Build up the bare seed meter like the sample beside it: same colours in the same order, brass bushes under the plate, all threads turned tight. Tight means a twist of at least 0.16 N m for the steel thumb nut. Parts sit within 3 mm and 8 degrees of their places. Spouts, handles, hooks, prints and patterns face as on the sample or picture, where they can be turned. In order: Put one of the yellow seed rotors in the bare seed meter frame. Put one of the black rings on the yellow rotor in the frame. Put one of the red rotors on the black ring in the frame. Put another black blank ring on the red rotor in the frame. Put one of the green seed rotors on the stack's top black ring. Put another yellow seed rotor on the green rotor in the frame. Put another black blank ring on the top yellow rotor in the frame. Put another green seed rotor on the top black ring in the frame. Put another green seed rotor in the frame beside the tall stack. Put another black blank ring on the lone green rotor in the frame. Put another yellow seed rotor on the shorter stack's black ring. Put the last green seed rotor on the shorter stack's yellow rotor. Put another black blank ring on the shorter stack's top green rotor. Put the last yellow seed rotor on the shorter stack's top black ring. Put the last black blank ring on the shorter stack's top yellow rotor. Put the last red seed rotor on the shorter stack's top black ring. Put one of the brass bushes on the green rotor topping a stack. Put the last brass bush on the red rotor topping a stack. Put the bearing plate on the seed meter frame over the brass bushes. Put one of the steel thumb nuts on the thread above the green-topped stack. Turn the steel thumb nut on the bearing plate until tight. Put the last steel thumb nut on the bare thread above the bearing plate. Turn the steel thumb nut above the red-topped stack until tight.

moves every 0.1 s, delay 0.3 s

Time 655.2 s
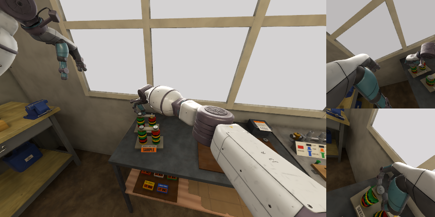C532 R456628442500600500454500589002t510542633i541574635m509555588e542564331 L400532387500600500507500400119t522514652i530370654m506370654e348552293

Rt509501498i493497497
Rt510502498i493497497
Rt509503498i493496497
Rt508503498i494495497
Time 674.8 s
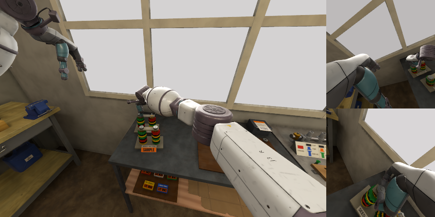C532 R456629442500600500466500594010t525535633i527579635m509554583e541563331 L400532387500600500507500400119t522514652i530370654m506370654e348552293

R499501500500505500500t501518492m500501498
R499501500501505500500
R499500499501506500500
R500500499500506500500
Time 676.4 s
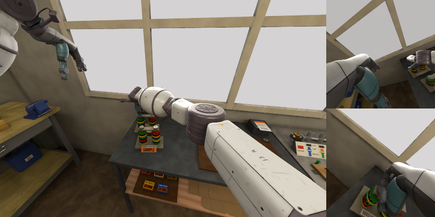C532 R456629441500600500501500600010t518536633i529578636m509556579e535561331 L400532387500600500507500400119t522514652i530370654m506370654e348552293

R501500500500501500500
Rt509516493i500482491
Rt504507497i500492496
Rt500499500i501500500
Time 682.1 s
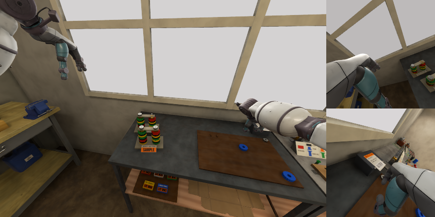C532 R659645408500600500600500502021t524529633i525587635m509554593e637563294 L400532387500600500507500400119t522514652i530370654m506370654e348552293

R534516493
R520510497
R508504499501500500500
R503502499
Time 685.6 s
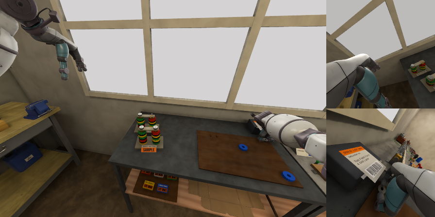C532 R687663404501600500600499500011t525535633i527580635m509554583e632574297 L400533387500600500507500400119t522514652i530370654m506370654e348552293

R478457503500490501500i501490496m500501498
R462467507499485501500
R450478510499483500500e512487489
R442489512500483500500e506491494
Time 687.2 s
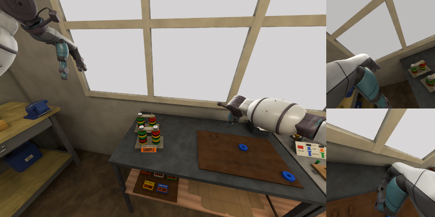C532 R619635418501600500575499566012t525535633i526579635m509556578e640559293 L400532387500600500507500400119t522514652i530370654m506370654e348552293

R440494511500483500500e482500517
R440492512500483500500e481499518
R440493512500483500500e479499519
R441495511500483501500e478500518
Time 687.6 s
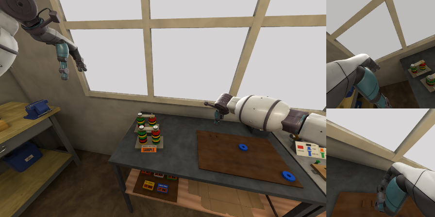C532 R598633422501600500560499580012t525535633i526579635m509556578e634558299 L400532388500600500507500400119t522514652i530370654m506370654e348552293

R441492512500483501500e476498518
R441492511500484501500e474498519
R441495511500484500500e472500520
R441493512501483500500e472499519
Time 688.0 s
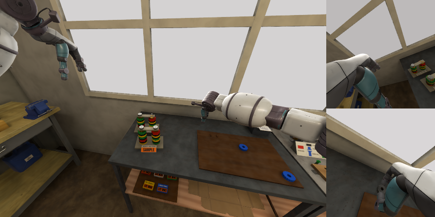C532 R574631427501600500539500592012t525535633i526579635m509556578e625558306 L400533387500600500507500400119t522514652i530370654m506370654e348552293

R440491512501483500500e469498519
R440493511500483501500e467499518
R440493511500483501500e465500518
R441493512500483501500e463501518
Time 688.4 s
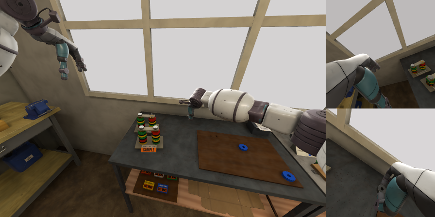C532 R547627432501600500513500599012t525535633i526579635m509556578e614557314 L400532387500600500507500400119t522514652i530370654m506370654e348552293

R441494512500483500500e461501517
R441493512500483500500e458501516
R441494511501483500500t500507498e455502514
R443496511501484501500e454504513
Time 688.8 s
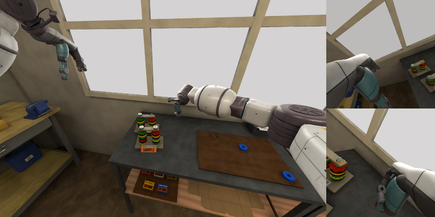C532 R523625437500600500489500599012t525535633i526579635m509556578e599557322 L400532387500600500507500400119t522514652i530370654m506370654e348552293

R446500510501485501500e453505511
R457505508500488500500
R471505506501492500500
R486504504501495500500
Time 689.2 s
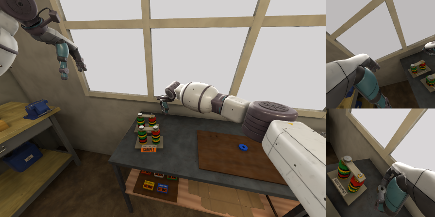C532 R499622442500600500466500594012t525535633i526579635m509556578e581558328 L400532387500600500507500400119t522514652i530370654m506370654e348552293

R495504501
R499501500
hold
hold
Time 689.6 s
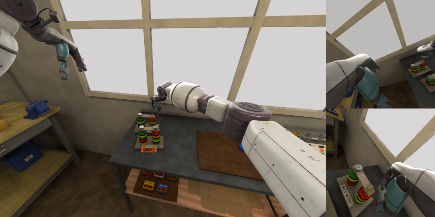C532 R486624444501600500454500589012t525535633i526579635m509556578e568560331 L400533388500600500507500400119t522514652i530370654m506370654e349552293

hold
hold
hold
hold
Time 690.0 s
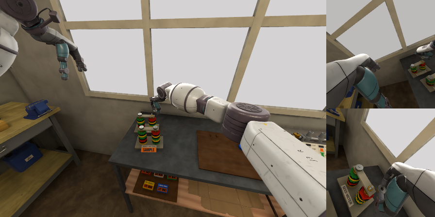C532 R486625444500600501454500589012t525535633i526579635m509556578e567560331 L400533388500600500507500400119t522514652i530370654m506370654e348552293

R492500496
R484500492
R481502491
R486504494
R492507497
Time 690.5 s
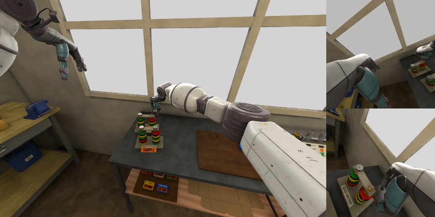C532 R485625444500600501454500589012t525535633i526579635m509556578e567560331 L400533388500600500507500400119t522514652i530370654m506370654e348552293

R497508499
R500508500
R501508500
hold
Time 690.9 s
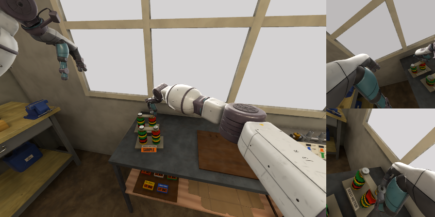C532 R479626441500600501454500589012t525535633i526579635m509556578e565561331 L400533388500600500507500400119t522514652i530370654m506370654e348552293

hold
R500501500
hold
hold
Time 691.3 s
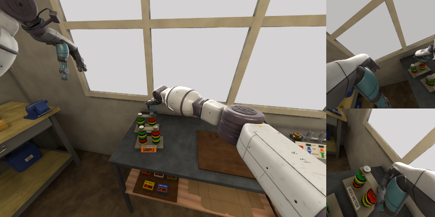C532 R479629441500600501454499589012t525535633i526579635m509556578e565563331 L400533388500600500507500400119t522514652i530370654m506370654e348552293

R500501500499506500500
R500500500500512500500e499493501
R500500500500517500500
R500500500500519500500
R500500500500520500500
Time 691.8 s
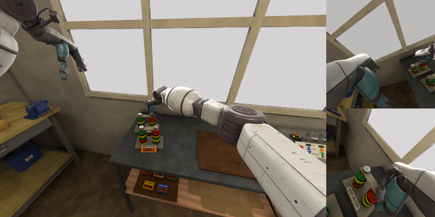C532 R479629441500600500456500590012t525535633i526579635m509556578e565563331 L400533388500600500507500400119t522514652i530370654m506370654e348552293

R500500500500520500500
R500500500500520500500e488493502
R500500500500519500500t499506498i501493497
R499500500500513499500t500502499i501497499
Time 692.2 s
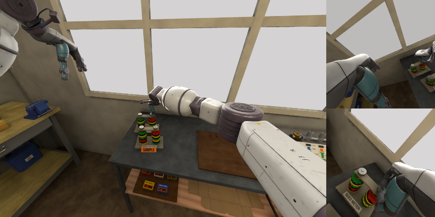C532 R479629441500600500476500597012t525535633i526579635m509556578e563561331 L400533388500600500507500400119t522514652i530370654m506370654e348552294

Rt500499500i500501500
hold
Rt501499500i500501500
Rt501499500
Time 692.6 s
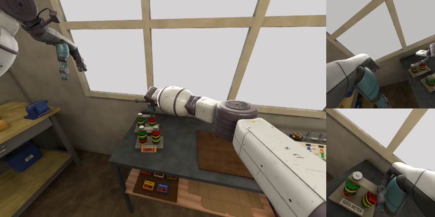C532 R479629441500600500504500600012t524535633i526579635m509556578e559559332 L400533388500600500507500400119t522514652i530370654m506370654e348552294

Rt501496500i500503500
Rt501495500i499504500
hold
Rt500499500i499503500m500499504
Rt500502500i500501500m500498508
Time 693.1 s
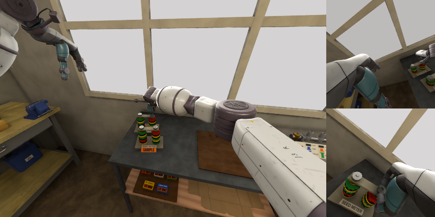C532 R479629441500600500505500600016t524532634i526581635m509556578e559559332 L400533388500600500507500400119t522514652i530370654m506370654e348552293

Rt499502500m500499510
Rm500499509
Rm500500507
Rt500501500
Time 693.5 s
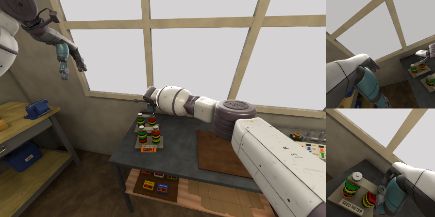C532 R479629441500600500505500600021t525528633i525585635m509555580e559559332 L400533388500600500507500400119t522514652i530370654m506370654e348552293

hold
R501500499
R504500496
R507500492500500501500
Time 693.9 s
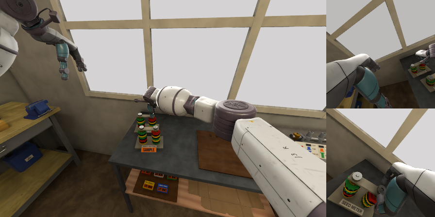C532 R479629441500600500505500600019t524530634i525585635m509554592e559559332 L400533388500600500507500400119t522514652i530370654m506370654e348552293

R510500489
R512500492
R508500509
R503500525
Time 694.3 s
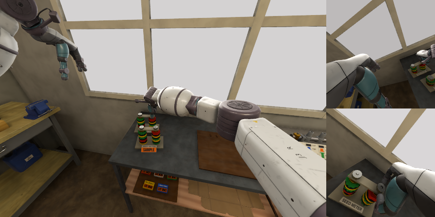C532 R481629439500600501505499600019t524531634i525586636m509554592e562559332 L400533388500600500507500400119t522514652i530370654m506370654e348552293

R494501519
R488501504e487498502
R483501496e490497502
R480501498t505501500
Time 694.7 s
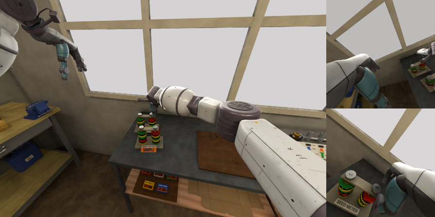C532 R483629444499600500505500600019t524530634i525585635m509554592e561559332 L400532388500600500507500400119t522514652i530370654m506370654e348552294

R480501505
R482501508t505502499
R489501494t503504498
R498502477
